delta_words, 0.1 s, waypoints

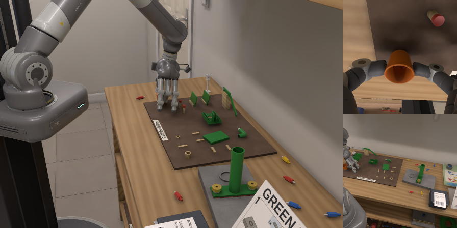R -45 632 1375, -20 98 -5, 25 0 -97, 36, tips 0 -31 158, 30 103 172, 0 28 160, -30 105 171. Camera 675, 0 46 89, 100 0 0

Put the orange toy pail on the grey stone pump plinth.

R up 1 ccw 1 close 14t500502499i500497501m500495499r500496502
